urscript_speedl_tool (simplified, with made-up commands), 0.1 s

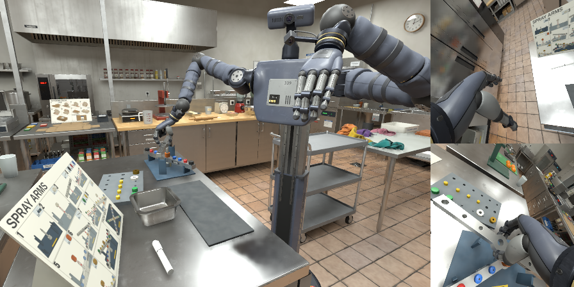R -269 319 1190, 0 100 -1, -99 0 -13, 30, tips 15 20 124, 24 65 126, 6 64 125, -10 42 56, -22 42 51. L 205 64 517, 0 100 0, 60 0 80, 96, tips 15 12 123, 21 -106 124, 4 -106 125, -13 -107 122, -28 -104 102. Base. Camera 1392, 0 26 97, 100 -1 0

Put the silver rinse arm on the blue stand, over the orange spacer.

right: speedl(in_tool([-0.238, -0.018, -0.006, 0.00, 0.01, 0.22]), a=5)
right: rq_move(215)
right: set_thumb([0.000, 0.000, 0.000])
right: set_index([0.000, 0.000, 0.000])
right: set_middle([0.000, 0.000, 0.000])
right: set_ring([0.000, 0.000, 0.000])
right: set_little([0.000, 0.000, 0.000])
left: speedl(in_tool([0.000, 0.000, 0.000, 0.00, 0.00, 0.00]), a=5)
left: rq_move(0)
left: set_thumb([0.000, 0.000, 0.000])
left: set_index([0.000, 0.000, 0.000])
left: set_middle([0.000, 0.000, 0.000])
left: set_ring([0.000, 0.000, 0.000])
left: set_little([0.000, 0.000, 0.000])
set_base([0.000, 0.000, 0.00])
